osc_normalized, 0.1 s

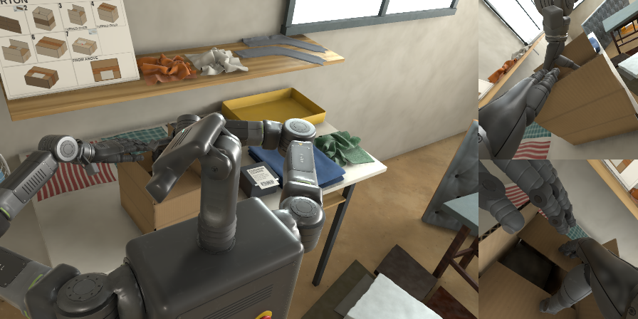R 534 -131 1000, 0 0 -100, 99 12 0, 96, tips 16 -9 123, 21 106 124, 4 106 125, -12 107 122, -28 104 102. L 517 11 1040, 9 -30 -95, -27 91 -32, 30, tips 55 -103 77, 27 -143 96, 5 -153 102, -18 -145 97, -40 -123 85. Base. Camera -401 267 1805, 65 -47 -60, -52 -85 10

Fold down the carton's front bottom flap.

[0.000, 0.000, 0.000, 0.000, 0.000, 0.000, -1.00, 0.000, 0.000, 0.000, 0.000, 0.000, 0.000, 0.000, 0.000, 0.000, 0.000, 0.000, 0.000, 0.000, 0.000, 0.000, 0.004, -0.003, -0.004, -0.072, -0.021, 0.001, 0.39, 0.000, 0.000, 0.000, 0.000, 0.000, 0.000, 0.000, 0.000, 0.000, 0.000, 0.000, 0.000, 0.000, 0.000, 0.000, 0.000, 0.000, 0.000]
